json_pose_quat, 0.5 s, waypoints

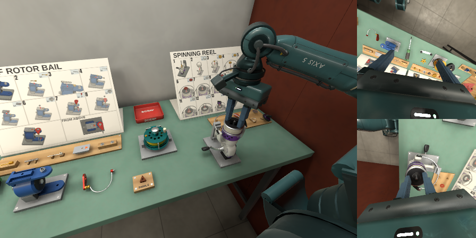R 329 -352 169, 0 -1 -100, 99 17 0, 31. L 379 365 354, 0 0 -100, 0 100 0, 110. Base. Head -29 38. Camera 105 -42 444, 69 -38 -62, -48 -88 0
{"right": {"position": [0.329, -0.352, 0.169], "rotation": [0.001, 0.645, 0.764, -0.004], "gripper": 0.031}, "left": {"position": [0.379, 0.365, 0.354], "rotation": [0.000, 0.000, 1.000, 0.000], "gripper": 0.110}, "base": [0.000, 0.000, 0.000], "head": [-0.504, 0.667]}

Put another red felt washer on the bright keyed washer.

{"right": {"position": [0.356, -0.383, 0.190], "rotation": [0.022, 0.744, 0.668, 0.013]}}
